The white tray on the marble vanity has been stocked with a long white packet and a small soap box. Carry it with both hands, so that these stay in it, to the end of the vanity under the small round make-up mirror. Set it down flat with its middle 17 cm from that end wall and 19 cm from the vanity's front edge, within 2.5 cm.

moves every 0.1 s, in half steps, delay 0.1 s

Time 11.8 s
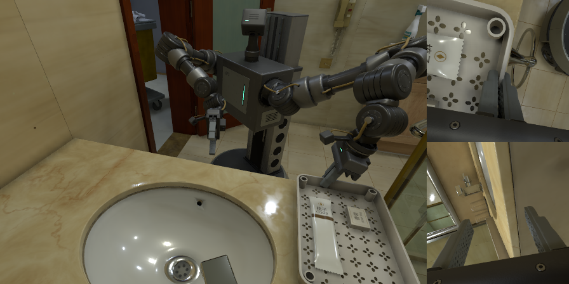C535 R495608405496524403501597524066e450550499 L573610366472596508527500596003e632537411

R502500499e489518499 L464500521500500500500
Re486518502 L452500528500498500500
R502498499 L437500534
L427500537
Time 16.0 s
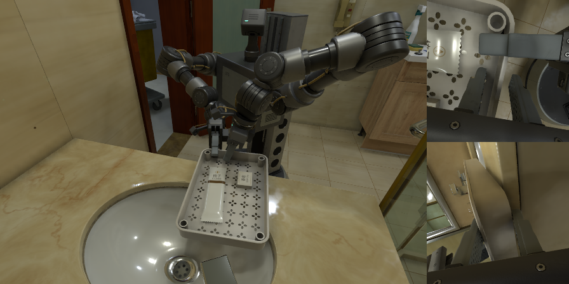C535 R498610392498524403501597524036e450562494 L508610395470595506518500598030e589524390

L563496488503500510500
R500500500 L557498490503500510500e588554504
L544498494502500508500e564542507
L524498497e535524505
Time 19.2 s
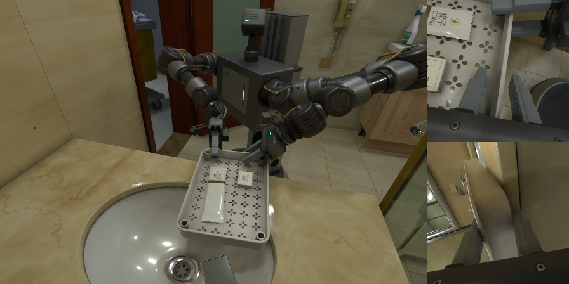C535 R498610392498524403501597524036e450562494 L521609393430570513519500598030e628540402

hold
hold
R500498500 L500498500
R500492500 L500492500
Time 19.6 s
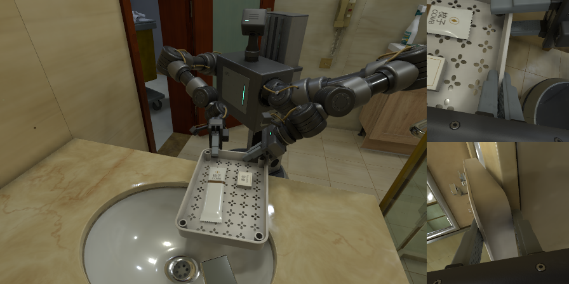C535 R498610392497524403501597524036e450562494 L521609393430570513519500598004e628541402

R500482500 L500482500
R501472502 L500472500
R501466502 L500466500
R501468502 L500468500
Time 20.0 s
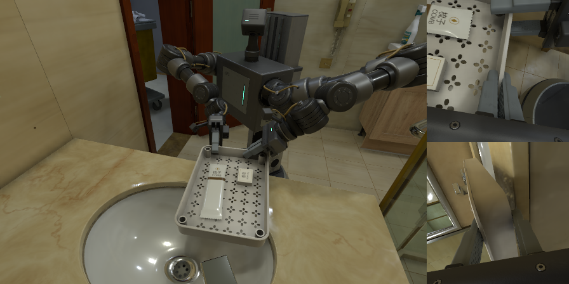C535 R498606392497524403501597524036e450560494 L521605393430570514519499598004e629539404

R498474501 L500472500
R498484501 L500484500
hold
hold
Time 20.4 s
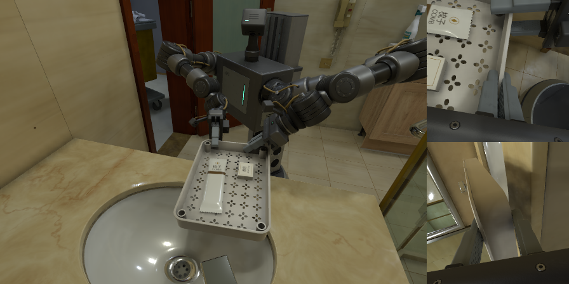C535 R498602392498524403501597524036e450557495 L521600393430570514519500598003e629537407

R501500502
R499498502 L498498501
R489498505498502501500 L490498503
R477500508 L478500504500502500500
R463500510500504500500 L464500506500506500500
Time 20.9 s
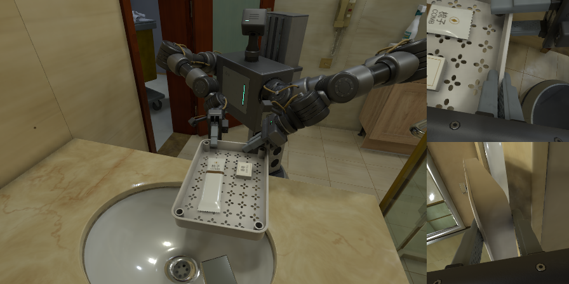C535 R496602392497524403501597524036e450557496 L519600393430570514519500598004e628537406

R450498514500506500500 L452498507500508500500
R437498518500508500500 L436498510498508501500
R424500519498510501500 L424498511498510501500e425484448
R416500520498510501500 L415498509500510500500e411478450
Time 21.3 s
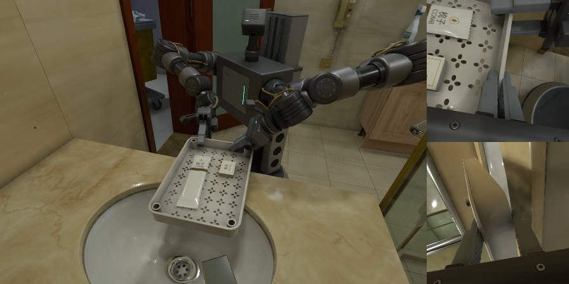C535 R484602395492524403503597524036e444557500 L508600395431570518525500597004e619536397

R410500521501512502500 L410498511500512500500e401476453
R408498520501512502500 L407498510500512500500e398476462
R408500520501512502500 L409498507498512501500e394474472
R407498518499512502500 L406498506498512501500e395476480
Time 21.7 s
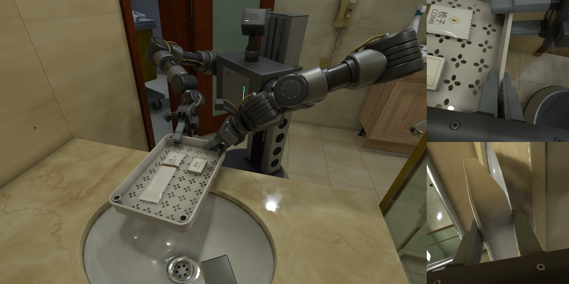C535 R465602399483525405505597524036e436556508 L488601397433570524533499594004e598531387

R407498516499512502500 L405498504498512501500e392478487
R406500514501512502500 L405498502498512501500
R406498512500512500500 L405498502500512500500e399498487
R405500510502512499500 L402498501500512500500e404514484
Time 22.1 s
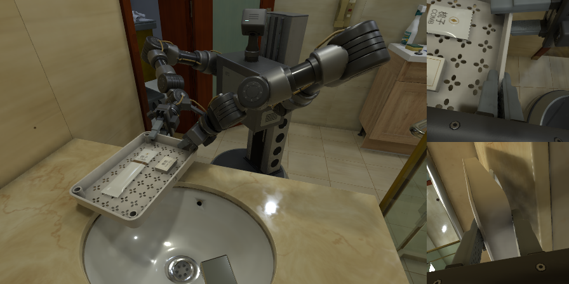C535 R445602402474524406507597523036e429557516 L468601397436570530542499591003e575527383

R405500508502512499500 L401498497502512499500e407528481
R404500506504512499500 L401496495504512499500e408536483
R405498504506512498500 L402494492506510498500e406536489
R409498503508512498500 L407494493505510496500e404528500
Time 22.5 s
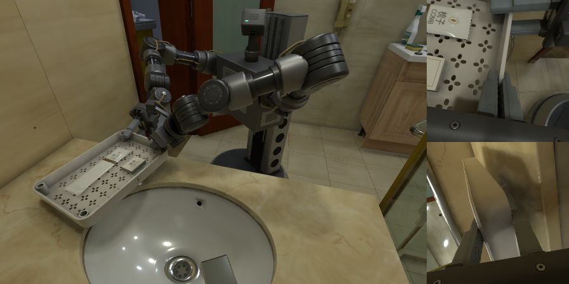C535 R424602403467528410510596525036e425558522 L447600397440570538550496586003e554532380

R416498503506512498500 L412496492505510496500
R428500502504510499500 L425496492504508499500
R440498500502508499500 L438496493502506499500
R456498500500506500500 L455496494500504500500e455528502
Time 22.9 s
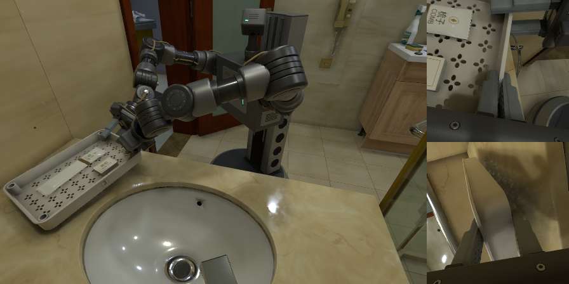C535 R407602403461532414515595529036e424559523 L429600395445570545556491582003e535538381

R469500500 L468498497e471534494
R484506501501502502500 L482506497e485526492
R496512501 L496510499e496516493
R502512501 L502510499498500501500e501506496
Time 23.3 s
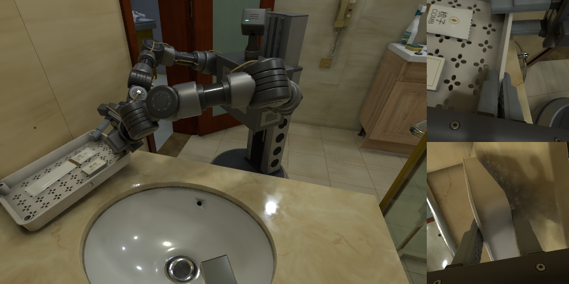C535 R401603403459533415516594529036e423560523 L423601394446570546557490581004e527544380

R502510501 L502508499e500502500
hold
hold
hold
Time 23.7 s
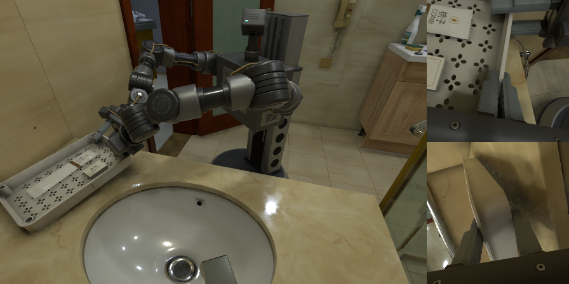C535 R401604403459532415516595528036e423562523 L423603394446570546558491581003e527546380

hold
R500500500501500502510
hold
hold
R501498502
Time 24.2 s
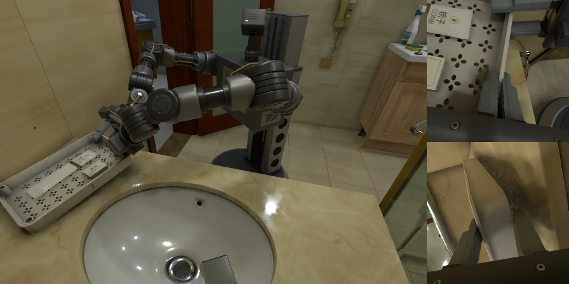C535 R401604403459532415516595528045e423562523 L423603394446570546557491581003e527545380

R501496504500500500500
R507494510
R518490518500504500500
R531486529500508500500
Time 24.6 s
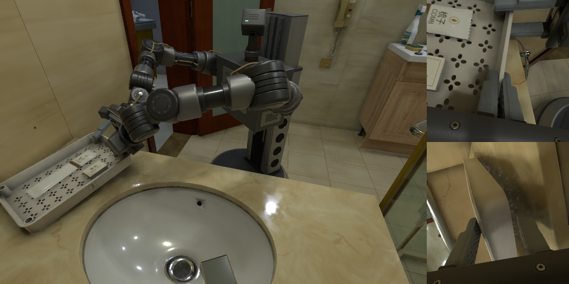C535 R402604405458532415516595528046e423561524 L423603394446570546557491581003e527545380

R543484536500514500500 L500500500
R552480537500520500500 L499506504497498503500
R559480533500522500500 L496514509495494505500
R560478529500524500500 L488518516493486506500
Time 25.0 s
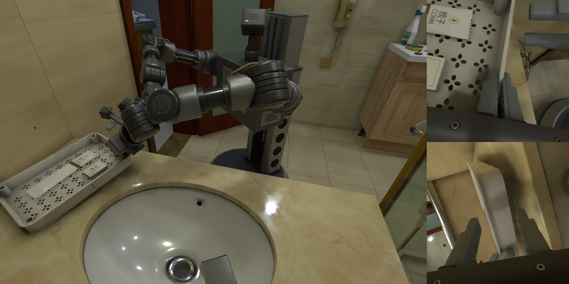C535 R412600412449532420519595526046e424556525 L423604395445570544556493582003e527545380

R554480522500522500500 L479520522493478504500
R540484516500518500500 L474518526493472504500e493498504
R527490513500514500500 L472514527495470504500e487512499
R514494506 L475508522497476503500e484522496
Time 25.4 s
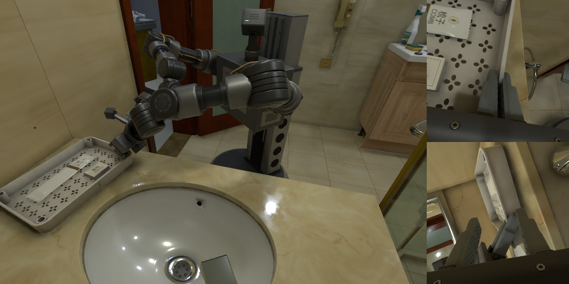C535 R422596417439532428522595523046e432551517 L418608399436571530541498591004e527545380

L480504516498482501526e486524496
L490500507498490501500e491516496
hold
hold
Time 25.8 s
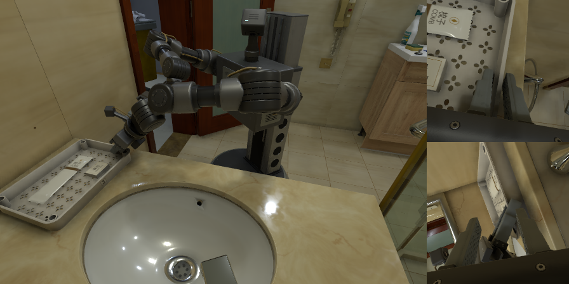C535 R423596417437532429523595523046e434550514 L415609402433571522530500595022e524549380

L500500500
hold
L500498500
L504486499
L510472499
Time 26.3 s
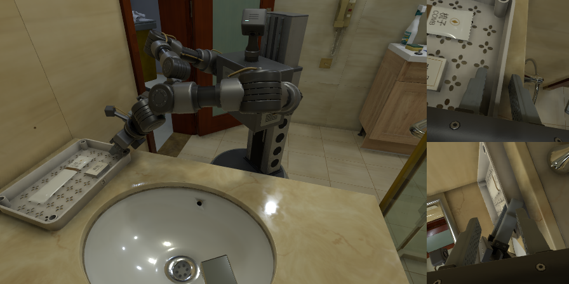C535 R423596417437532429523595523046e434550514 L415609402432570522531500595030e524549379

L520460498
L530452496
L542450494
L549450497
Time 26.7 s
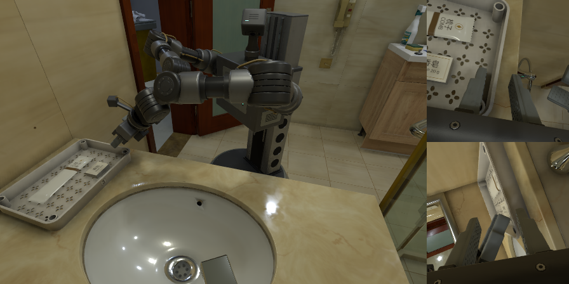C535 R423596417437532429523595523046e434550514 L420600401432570522530500595030e529545379

L554454499
L553462504
L543472506
L533484505
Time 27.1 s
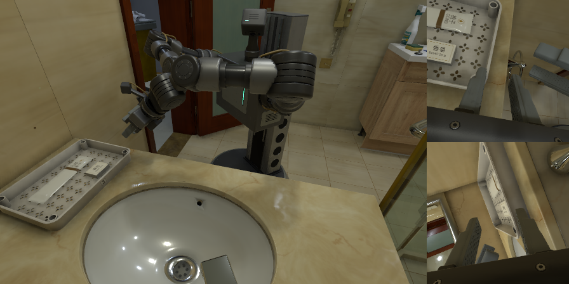C535 R423596417437532429523595523046e434550514 L431591401432570522530500595030e540539378

L516492504e515502494
L504498501
hold
hold
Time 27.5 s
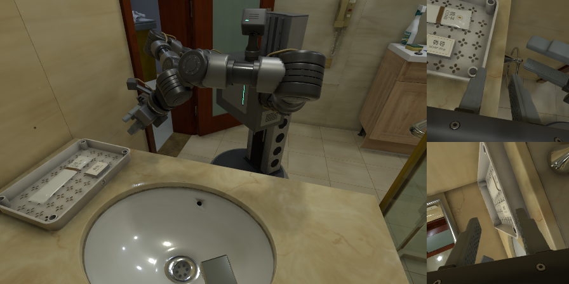C535 R423596417437532429523595523046e434550514 L434589402432570522531500595030e544539377

hold
hold
hold
hold
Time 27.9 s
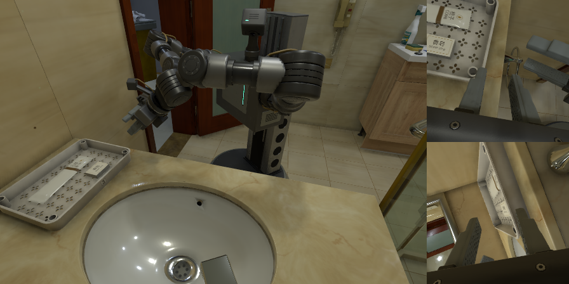C535 R423596417437532429523595523046e434550514 L434589402432570522531500595030e544539377

hold
hold
hold
hold
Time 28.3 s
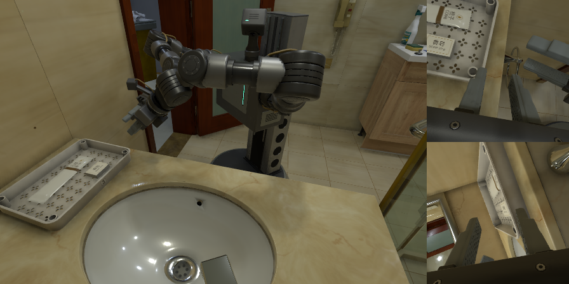C535 R423596417437532429523595523046e434550514 L434589402432570522531500595030e544539377

done
